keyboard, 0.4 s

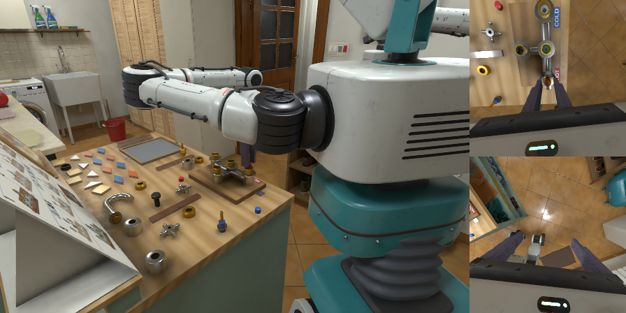R 456 222 852, 0 100 0, 98 0 18, 128. L 38 378 774, 0 100 0, 64 0 77, 30. Base. Camera 481, -1 42 91, 100 2 0

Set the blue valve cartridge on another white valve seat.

L> a9 r64 s19 k1 e1 l1 z6
